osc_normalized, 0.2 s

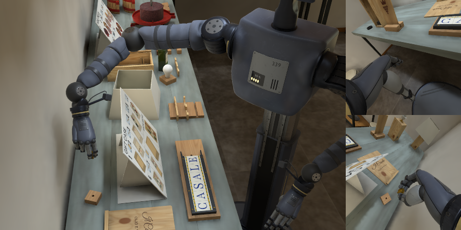R 530 -435 1017, 1 -1 -100, 57 82 0, 10, tips 15 33 123, 24 59 125, 6 58 125, -10 43 56, -22 42 51. L 187 149 771, 4 -31 -95, -99 -11 -1, 96, tips 15 12 123, 21 -106 124, 4 -106 125, -12 -107 122, -28 -104 102. Base. Camera 1149 413 1960, -63 -49 -61, -61 79 0

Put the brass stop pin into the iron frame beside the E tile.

[-0.145, 0.045, 0.259, -0.006, -0.005, 0.136, 1.00, 0.000, 0.000, 0.000, 0.000, 0.000, 0.000, 0.000, 0.000, 0.000, 0.000, 0.000, 0.000, 0.000, 0.000, 0.000, 0.000, 0.000, 0.000, 0.000, 0.000, 0.000, -1.00, 0.000, 0.000, 0.000, 0.000, 0.000, 0.000, 0.000, 0.000, 0.000, 0.000, 0.000, 0.000, 0.000, 0.000, 0.000, 0.000, 0.000, 0.000]
